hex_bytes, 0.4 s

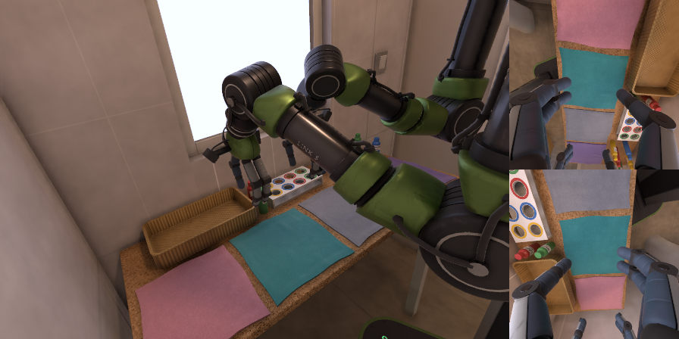R 85 289 555, 0 100 0, 53 0 -85, 66, tips 0 -42 145, 12 41 147, -12 41 147. L -50 289 470, 0 100 0, -53 0 85, 65, tips 0 42 145, 12 -41 147, -12 -41 147. Base. Camera 517, -6 45 89, 99 13 0

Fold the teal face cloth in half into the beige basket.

8038049C98008008007A48008008008008008008008008007F97FC9CC8008008007AD800800800800800800800800800800800800
